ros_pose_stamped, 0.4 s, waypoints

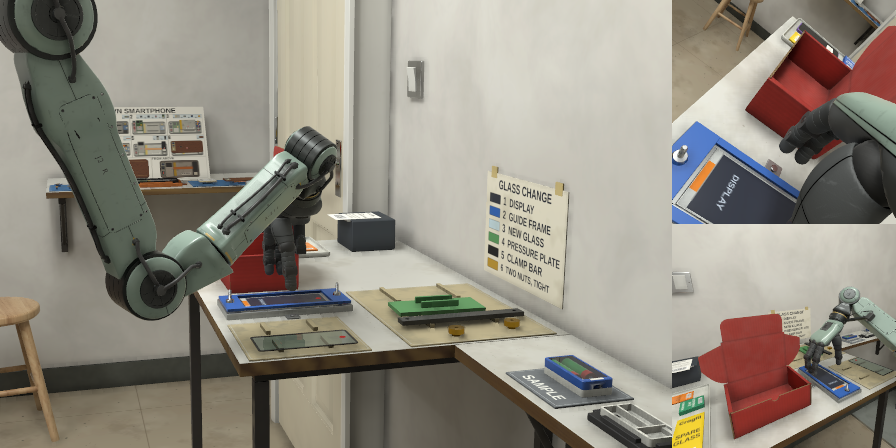R 468 243 906, 0 0 -100, 1 100 0, 105, tips 19 -6 149, 31 118 150, 8 118 150, -13 49 79. Camera 92 -1307 1288, 29 94 -18, 96 -29 1
pose: {position: {x: 0.4681, y: 0.2433, z: 0.9059}, orientation: {x: 0.006, y: 1.000, z: -0.002, w: 0.000}}
gripper: {position: 0.1045}
thumb: {thumb_x: 0.0189, thumb_y: -0.0059, thumb_z: 0.1489}
index: {index_x: 0.0309, index_y: 0.1177, index_z: 0.1500}
middle: {middle_x: 0.0084, middle_y: 0.1177, middle_z: 0.1498}
ring: {ring_x: -0.0134, ring_y: 0.0487, ring_z: 0.0795}

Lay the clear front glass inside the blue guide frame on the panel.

pose: {position: {x: 0.4684, y: 0.2435, z: 0.9999}, orientation: {x: 0.006, y: 1.000, z: -0.002, w: 0.000}}
thumb: {thumb_x: 0.0191, thumb_y: -0.0051, thumb_z: 0.1489}
index: {index_x: 0.0308, index_y: 0.1173, index_z: 0.1500}
middle: {middle_x: 0.0083, middle_y: 0.1182, middle_z: 0.1497}
ring: {ring_x: -0.0134, ring_y: 0.0487, ring_z: 0.0796}
